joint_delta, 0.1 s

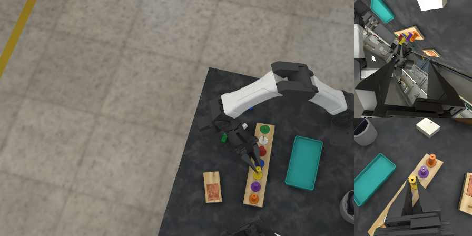R joints 19 37 89 78 47 56, 315 -63 70, -51 55 -67, 74 68 -1, 15. L joints 7 -13 130 35 34 -26, 302 141 120, 16 -85 -50, 79 42 -45, 75. Camera 342 571 1801, 13 -40 -91, -98 -17 -7

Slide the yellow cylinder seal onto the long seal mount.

R500501502496500500490
